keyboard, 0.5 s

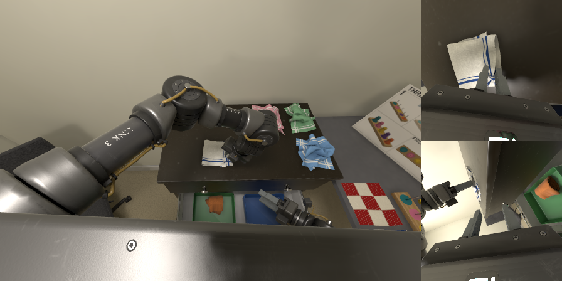R 202 646 158, -69 35 63, 26 94 -23, 46. L 81 630 335, -22 93 30, 82 34 -45, 16. Base. Camera 1052, 0 84 54, 100 0 0

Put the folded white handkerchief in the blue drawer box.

L> a2 r11 l1 x3
